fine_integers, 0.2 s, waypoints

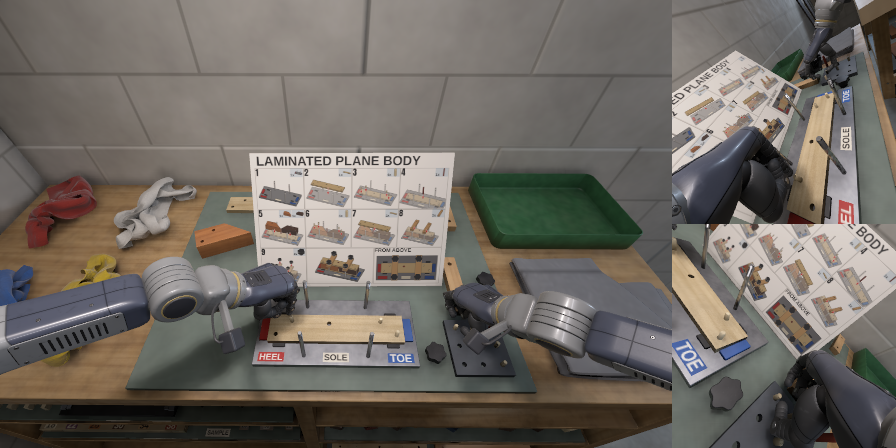R 414 -248 40, 0 0 -100, 94 33 0, 11, tips 17 28 107, 17 66 108, 6 44 74, -10 40 66, -22 39 59. L 422 93 84, 6 -16 -99, -60 78 -16, 0, tips 21 -44 80, 17 -48 125, 6 -43 74, -10 -41 66, -22 -39 60. Base. Head 0 46. Camera 114 -1 645, 69 0 -72, 0 -100 0
41425,-24814,3981,-18114,-25642,-40,1147,1691,2843,10668,1729,6616,10830,626,4363,7407,-975,4027,6555,-2153,3908,5947,42239,9297,8365,-9967,29572,-2636,0,2115,-4396,8043,1718,-4782,12451,645,-4340,7417,-975,-4051,6588,-2178,-3880,6003,0,0,0,-13,8021

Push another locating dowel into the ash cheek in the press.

41422,-24841,3826,-18113,-25669,-25,1180,1689,2854,10667,1753,6657,10844,605,4382,7460,-981,4028,6598,-2130,3915,5955,42193,9312,8387,-9968,29568,-2641,0,2149,-4485,8064,1700,-4777,12484,663,-4346,7470,-972,-4010,6598,-2172,-3881,5995,-13,16,-1,-16,8022
